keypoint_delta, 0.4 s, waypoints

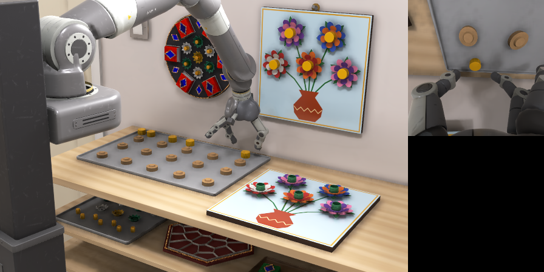R 143 664 1903, 11 95 28, -86 -5 51, 68, tips 0 -47 176, 30 124 157, 0 44 178, -30 124 157. Base. Camera 1527, 0 32 95, 100 -1 0

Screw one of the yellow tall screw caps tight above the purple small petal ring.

R502514497485499510512499494t500506500i500500500m500494501r500500500 B500500500
